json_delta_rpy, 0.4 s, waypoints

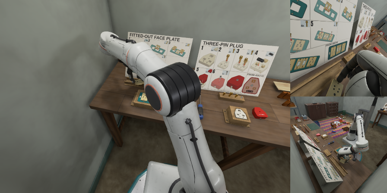R 594 324 84, 2 2 -100, 37 -93 -1, 32, tips 22 30 177, 21 102 178, 9 64 89, -15 61 80, -31 59 72. Base. Camera 18 173 605, 65 13 -75, 20 -98 0

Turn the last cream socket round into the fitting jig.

{"arm": {"position": {"x": -23.5, "y": -35.3, "z": 0.0}, "rotation": {"roll": -0.5, "pitch": 0.8, "yaw": -26.7}, "grip": 0.12, "thumb": {"thumb_x": 0.8, "thumb_y": 10.7, "thumb_z": -1.9}, "index": {"index_x": 1.2, "index_y": -9.9, "index_z": -1.8}, "middle": {"middle_x": 0.0, "middle_y": 0.0, "middle_z": -0.1}, "ring": {"ring_x": 0.1, "ring_y": -0.2, "ring_z": 0.0}, "little": {"little_x": 0.9, "little_y": -0.6, "little_z": 0.5}}, "base": {"forward": 0.1, "left": 0.0, "turn_left": 0.0}}
